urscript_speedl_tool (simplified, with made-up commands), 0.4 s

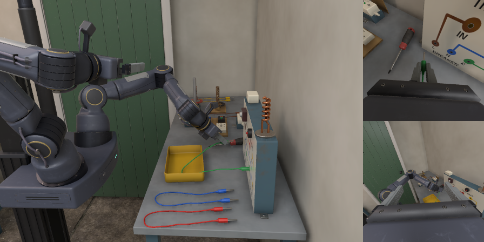R -169 139 818, 41 13 90, 90 12 -42, 110. L 149 548 1175, 63 73 25, 37 0 -93, 13. Base. Camera 625, -2 36 93, 100 5 0

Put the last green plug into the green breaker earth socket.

right: speedl(in_tool([0.000, 0.000, 0.000, 0.00, 0.00, 0.00]), a=5)
right: rq_move(0)
left: speedl(in_tool([-0.043, 0.129, -0.048, -0.47, 0.00, 0.53]), a=5)
left: rq_move(239)
set_base([0.000, 0.000, 0.000])
